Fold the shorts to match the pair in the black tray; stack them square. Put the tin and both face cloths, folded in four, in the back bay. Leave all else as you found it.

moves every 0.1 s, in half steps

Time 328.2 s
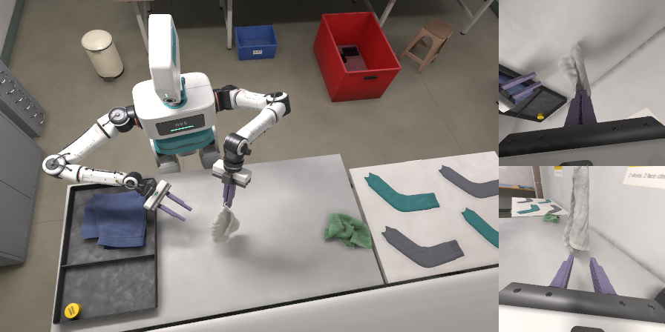C563 R451815347582541461457500410040e322780383 L494766341491587452589485456003e541729432

R499500502498494499500 L499500507498524499500
R499500502498492499500 L499500507500524500500
R500500500500492500497 L498500506500524500500
R503502500500494500500 L498502506500524500500
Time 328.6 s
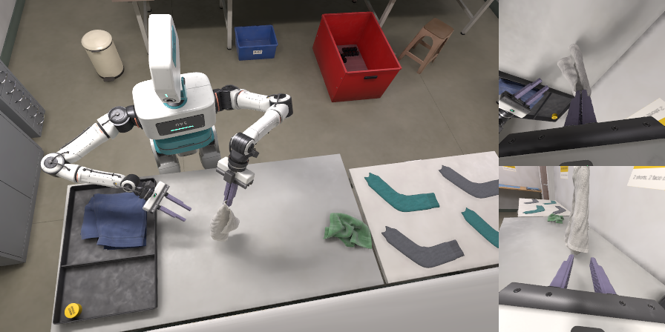C563 R451815347585541465462500407040e321778384 L493766342482587454579484441003e544732433

R503502500501494498500 L499502507498524499500
R501502498501494498500 L499502507498524499500
R501502498498494499500 L499504507500524500500
R501504498498494499500e504480495 L499504504500524500500
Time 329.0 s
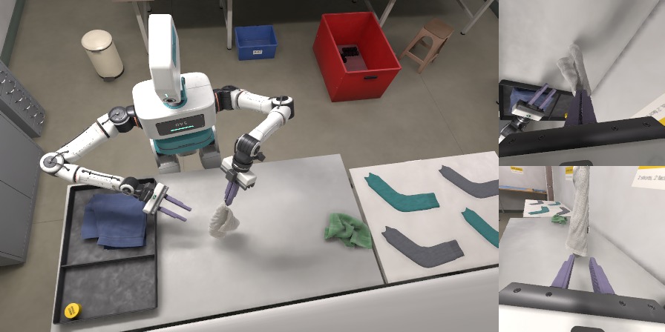C563 R451815346586540469466500406037e321777384 L493766344475587457567484428003e546736433

R501502498500494500500e501478496 L499504504500524500500
R501502498500492500497 L499506507498524499500
R501504498500492500500 L498506509498524499500
R503504497500494500500 L499508507500524500500
